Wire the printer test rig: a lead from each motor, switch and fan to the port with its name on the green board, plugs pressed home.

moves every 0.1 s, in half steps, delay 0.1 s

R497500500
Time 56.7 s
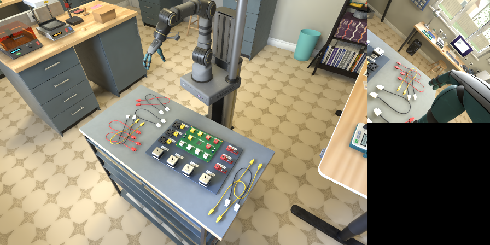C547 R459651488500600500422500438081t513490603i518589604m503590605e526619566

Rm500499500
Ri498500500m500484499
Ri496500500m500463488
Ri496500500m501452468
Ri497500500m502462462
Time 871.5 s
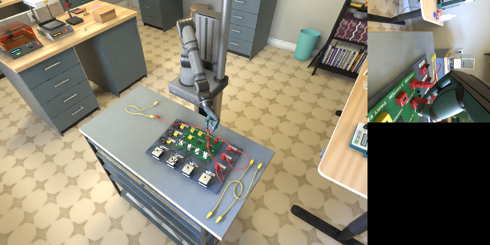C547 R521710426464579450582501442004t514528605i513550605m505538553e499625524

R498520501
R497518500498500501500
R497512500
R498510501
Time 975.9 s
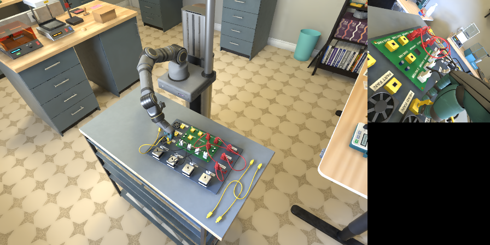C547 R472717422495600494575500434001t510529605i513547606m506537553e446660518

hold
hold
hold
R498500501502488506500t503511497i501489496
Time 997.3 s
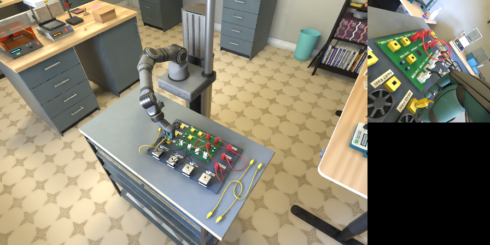C547 R471716422494600492579500438012t513522604i513557605m505537563e446660517

hold
Rt500504500i500495500
hold
Rt500504500i500495500
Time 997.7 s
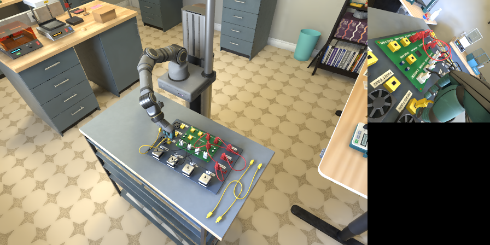C547 R472715422494600492579500439008t513524604i513554606m505537563e446660517

Rt500504500i500494500
Rt500504500i501494500
Rt500504500i501494500
Rt500501500i500498499
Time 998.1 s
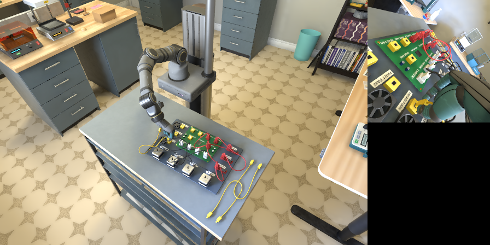C547 R472715422494600492579500439003t513527604i513549606m505537563e446660517

Rt500506499i501492498m500500499
Rt501511497i502487496m500500497
Rt501514496i502485495
Rm500500497
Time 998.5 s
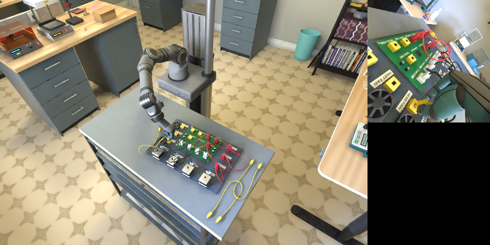C547 R472715422494600492579500439002t513528605i513547606m505537561e447660517

Rt501514495m500500497
Ri503485494
Rm500500497
hold
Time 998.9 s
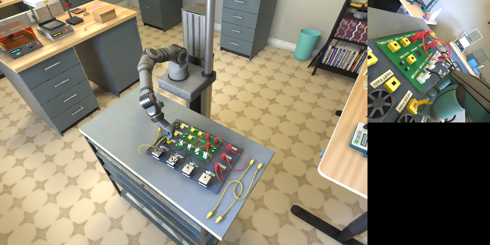C547 R472715422494600492579500439001t512528605i514547606m505537558e447660517

hold
Rm500500498
hold
hold
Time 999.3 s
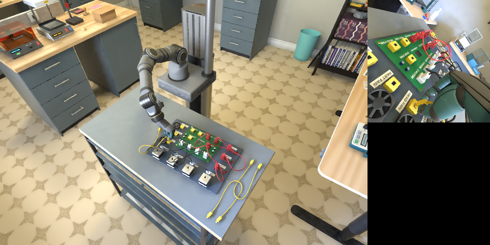C547 R472715422494600492579500439001t512529604i515547606m505537555e447660517

Rm500501498
hold
hold
hold
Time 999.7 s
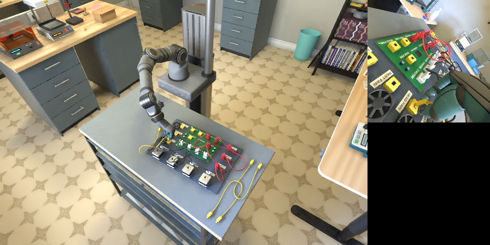C547 R472715422494600492579500439001t512529604i515547606m505538553e446660517

hold
hold
hold
R498500501502504499500
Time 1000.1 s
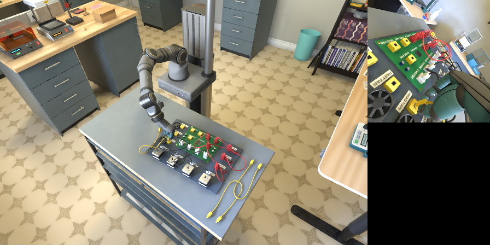C547 R472715422494600492579500439001t512529604i515547606m505538553e446660517

R498502501502508499500
R498504501503510497500
R497504500503510497500
R497504500503508497500
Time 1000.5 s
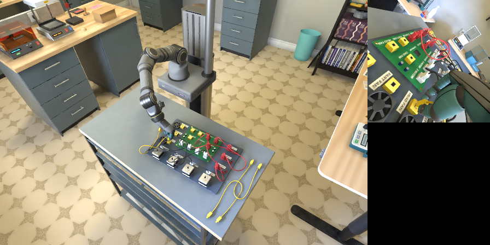C547 R472716422495600494576500436001t511529604i515547606m505538553e447659517

R497506500
hold
R497506503
R497506503
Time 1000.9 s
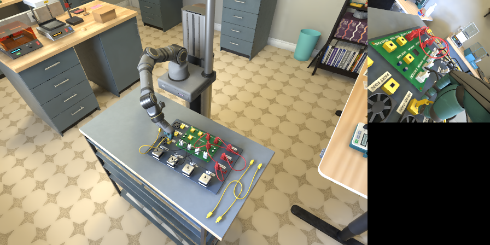C547 R472716422496600495575500433001t511529604i515547606m505538553e447659517

R498508501
hold
hold
hold
